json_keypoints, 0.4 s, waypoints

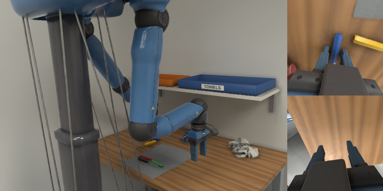R 330 -230 122, 0 0 -100, 100 0 0, 59. L 572 265 15, 0 0 -100, -100 4 0, 33. Camera -565 -805 623, 69 69 -20, 70 -71 -5
{"right": {"points": [329.7, -230.1, 242.3, 290.3, -229.7, 122.3, 369.4, -229.8, 122.4]}, "left": {"points": [571.6, 264.9, 135.0, 545.4, 266.2, 14.9, 598.0, 264.0, 15.0]}}

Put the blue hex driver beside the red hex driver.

{"right": {"points": [330.4, -230.1, 242.8, 291.0, -230.1, 122.8, 370.0, -229.7, 122.9]}, "left": {"points": [571.7, 265.0, 135.4, 561.1, 265.5, 15.3, 582.9, 264.8, 15.4]}}
